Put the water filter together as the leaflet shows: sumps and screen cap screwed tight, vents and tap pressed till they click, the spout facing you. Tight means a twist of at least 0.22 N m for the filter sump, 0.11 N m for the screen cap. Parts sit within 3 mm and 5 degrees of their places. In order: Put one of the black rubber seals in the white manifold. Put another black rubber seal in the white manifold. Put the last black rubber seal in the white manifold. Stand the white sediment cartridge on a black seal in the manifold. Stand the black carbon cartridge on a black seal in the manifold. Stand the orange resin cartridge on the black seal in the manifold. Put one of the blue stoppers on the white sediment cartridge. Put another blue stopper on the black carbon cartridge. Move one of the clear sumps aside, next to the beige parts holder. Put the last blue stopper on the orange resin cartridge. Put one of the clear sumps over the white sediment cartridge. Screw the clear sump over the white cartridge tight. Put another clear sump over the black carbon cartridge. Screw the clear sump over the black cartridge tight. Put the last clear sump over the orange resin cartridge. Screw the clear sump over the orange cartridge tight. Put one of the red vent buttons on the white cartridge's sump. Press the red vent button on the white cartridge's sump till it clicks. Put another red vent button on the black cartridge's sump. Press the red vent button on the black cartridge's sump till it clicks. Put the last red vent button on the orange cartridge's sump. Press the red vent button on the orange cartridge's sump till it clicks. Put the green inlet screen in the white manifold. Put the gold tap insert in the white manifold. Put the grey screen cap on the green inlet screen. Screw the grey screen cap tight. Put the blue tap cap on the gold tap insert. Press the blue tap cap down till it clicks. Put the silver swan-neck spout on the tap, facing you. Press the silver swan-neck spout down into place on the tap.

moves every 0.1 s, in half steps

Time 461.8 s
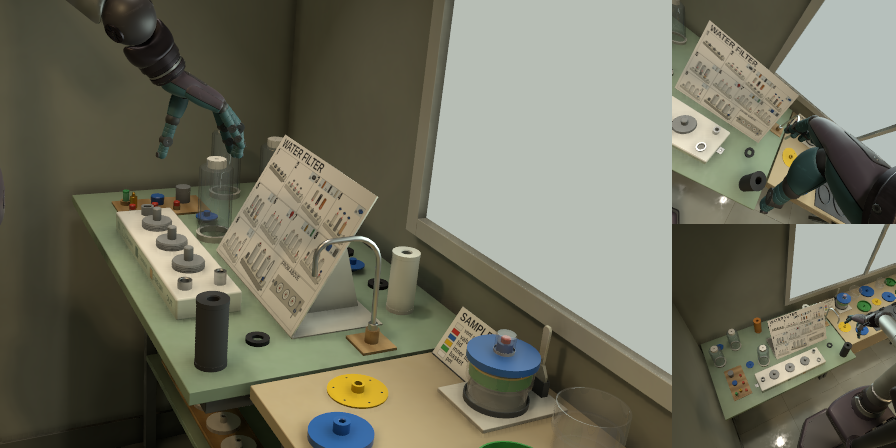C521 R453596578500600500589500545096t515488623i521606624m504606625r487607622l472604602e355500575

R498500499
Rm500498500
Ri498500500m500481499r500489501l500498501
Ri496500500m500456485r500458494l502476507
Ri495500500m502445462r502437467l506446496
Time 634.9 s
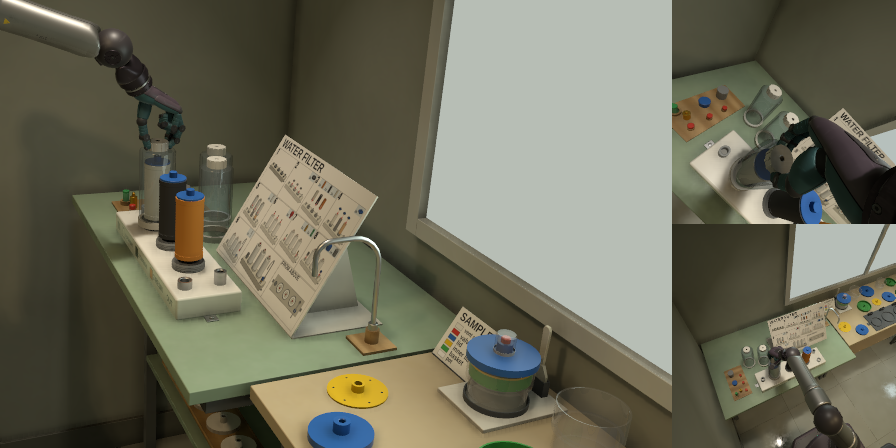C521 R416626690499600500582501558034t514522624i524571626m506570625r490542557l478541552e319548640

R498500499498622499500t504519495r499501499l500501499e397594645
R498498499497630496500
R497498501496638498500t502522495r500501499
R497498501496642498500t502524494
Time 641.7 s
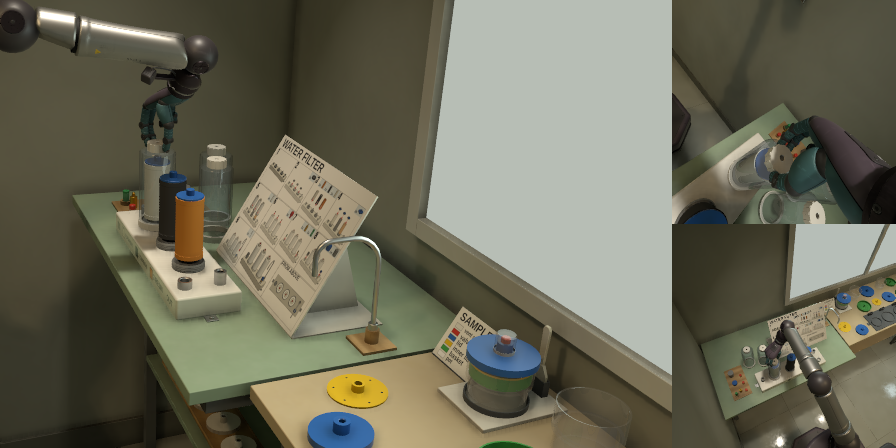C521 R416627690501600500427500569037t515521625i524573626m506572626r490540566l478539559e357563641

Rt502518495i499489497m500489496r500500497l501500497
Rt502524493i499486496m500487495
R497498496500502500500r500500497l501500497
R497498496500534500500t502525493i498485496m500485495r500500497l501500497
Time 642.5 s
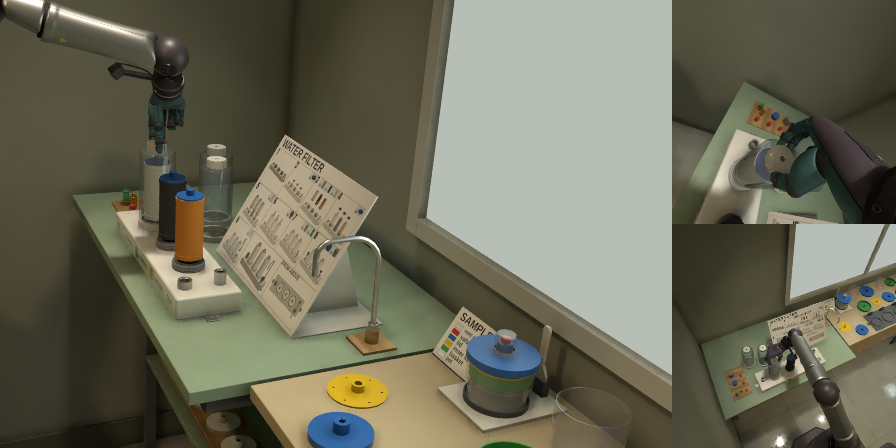C521 R416627690500600499478501597034t514522624i525570625m506570625r490540559l479539553e345553638

R500498496501646498500e379450481
R498498495501638498500t504524493i497488497m499487496r500501498l500501499
R497500496501630498500
R499500497501622498500t505523494m500487496l500501499e398508549
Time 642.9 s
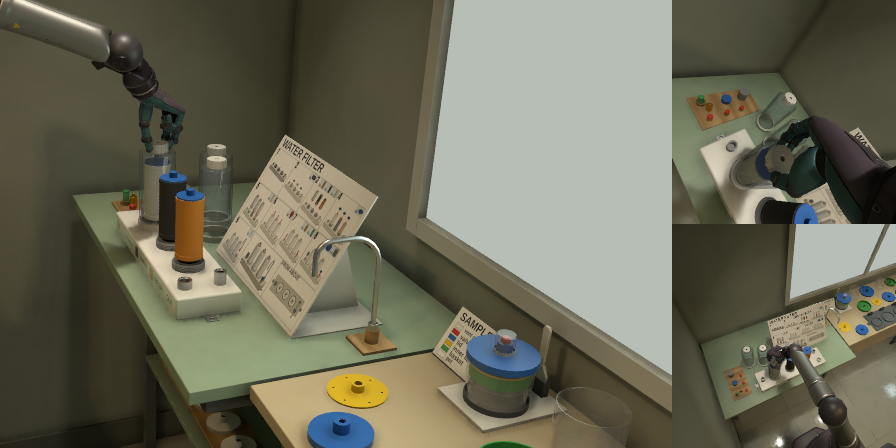C521 R416627690499600499557501582034t514522624i524571625m506570625r490541557l479540552e325547636

R499500497499618497500r499501499l500501499
R499500497499616497500m500488496e395568626
R498500499499622497500t503523494r500502499l500501499
R500498500499632497500t502523494
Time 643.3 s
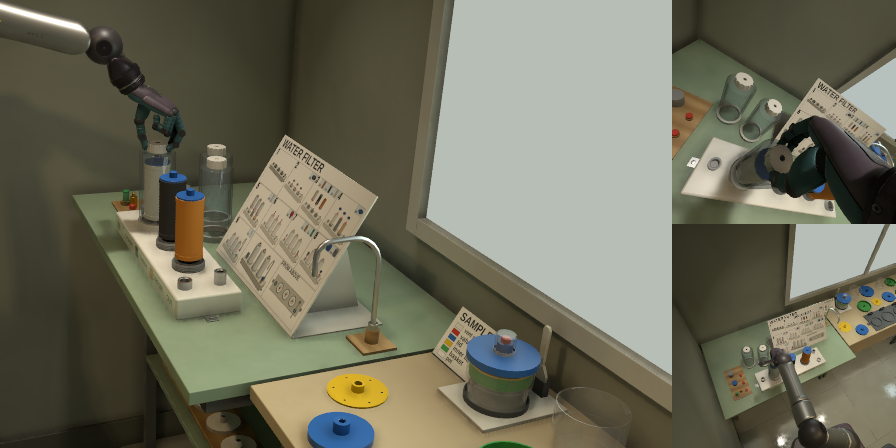C521 R416627690498600501597501525034t516522624i524571625m506569625r490542556l478541551e308555654

R500498500496640498500
R500498500496646498500
R500498500496646498500e561644601
R500500500498646499500t503521495i499489498m500490497
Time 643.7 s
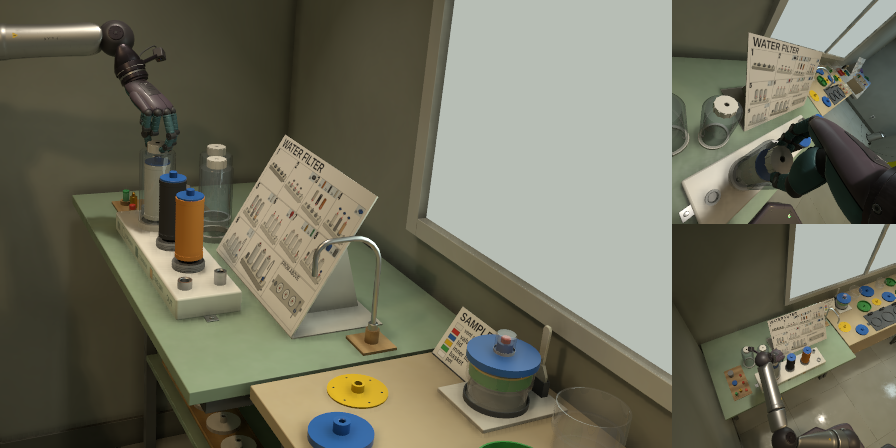C521 R416627690499600501583501444034t514521624i524570625m505569625r490543556l478542550e307581677

R500500500498610499500t502510498i499495499m500495499
Rt501499500i500501500m500500499
R499498497500488500500t502497500i500503500m500502500
R498498499499424502500t502496500i500505500m500504500e434462484
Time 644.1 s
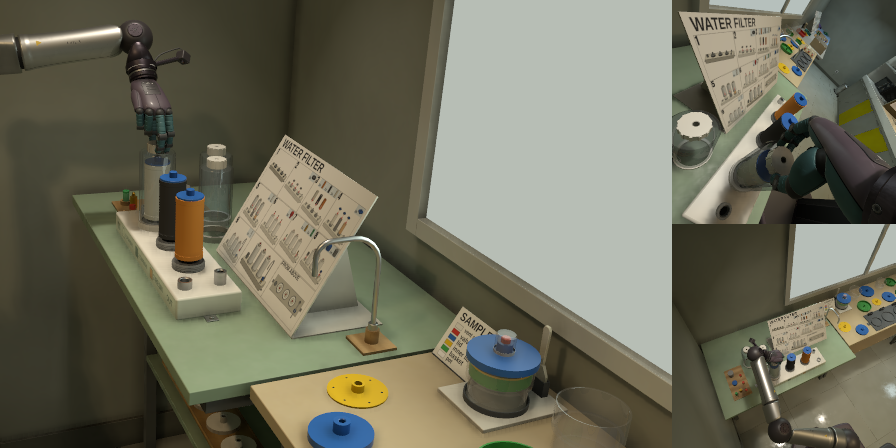C521 R416627690500600501556500417039t513518624i524572626m505572625r490543556l478542550e317589681

R498498499500380500500t503489500i500513500m500514500r500499502l500499501
R496498498500362500500t501487500i500515500m501517500r500498506l501498505
R497500496501356498500t501491500i500511500m501512500r500499504l500499504
R497500496499356497500t500496500m501504500r500497504l501499506e499348367
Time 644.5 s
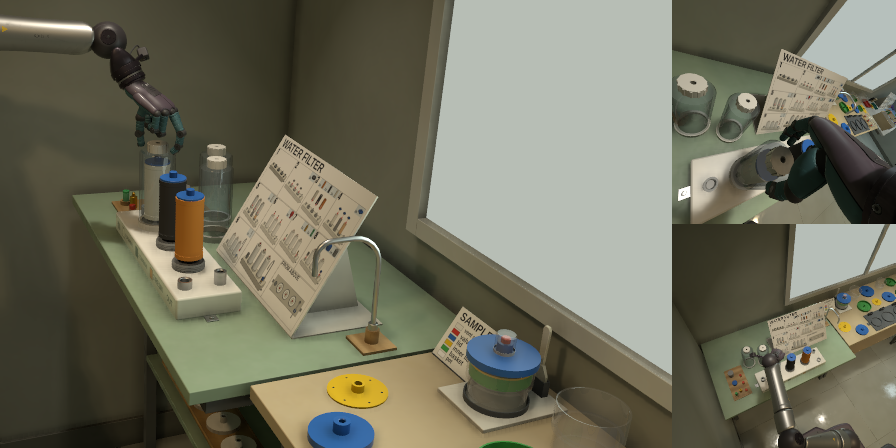C521 R416627690498600500596502473065t515507624i524586626m506587625r490541560l478540554e304572671

R499502497499360497500r500498504
R499500497501368498500l501499504
R498496499504376497500l500500502e598408352
R496492498504378497500t500501500r500500502
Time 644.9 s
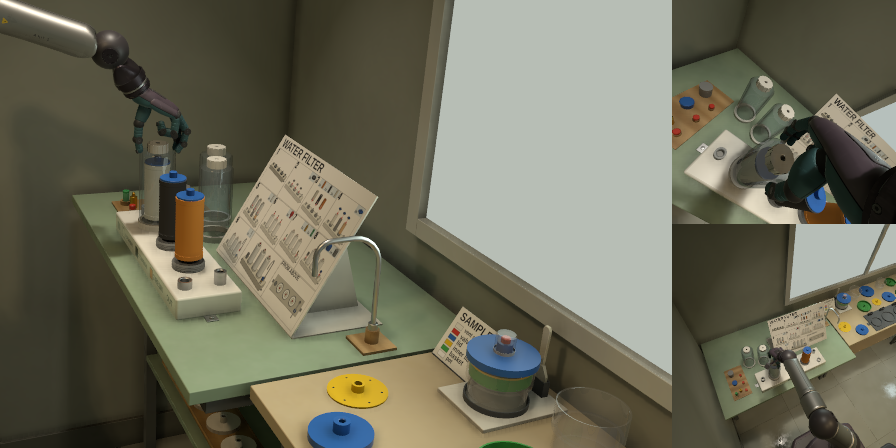C521 R416628689498600499586502550067t515506624i524588626m506587626r491539564l479539559e316550645

R496490500504378497500i500499500
R497490501504370497500r500501501e601500460
R500492500504362500500e608522490
R500494500504356500500e618542511
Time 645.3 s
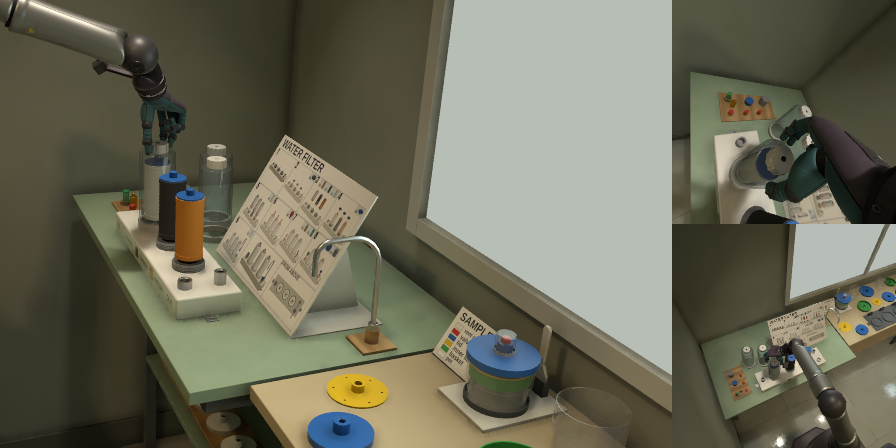C521 R416628690500600498528502596066t515506624i524587626m506587626r491540565l479539559e332548635

R501496498504354502500t500505500i500496500m500495500
R500498496504354502500t500512500i500489500m500488500
R500498496503360504500t500512500i500489500m500488500e616584532
R501498494503400504500t500511500i500488500m500488500
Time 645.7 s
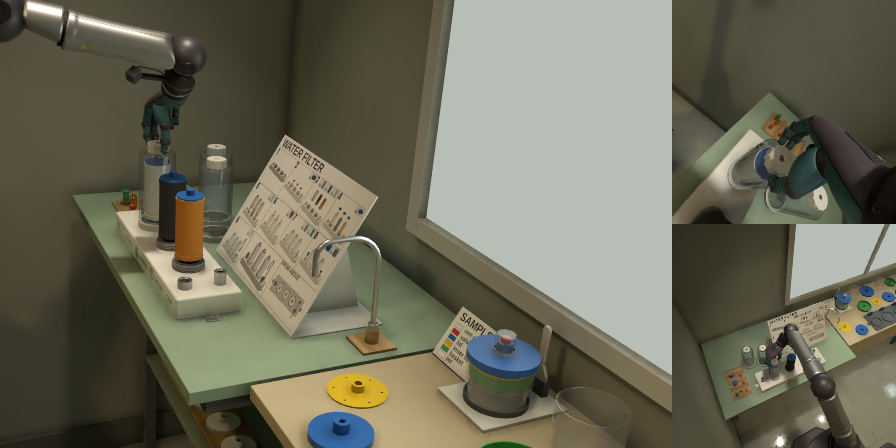C521 R416627690501600500438501578044t515517624i524577626m506576626r491540566l479539559e353558639

R498498495501452503500t500510500i500489500
R498498495501524503500t500508500i500494500m500494500
R497498496499584502500t500501499i500497499m500497499
R498498495500624500500t502511497i499493498m500493497r499500498l500500498e405432474
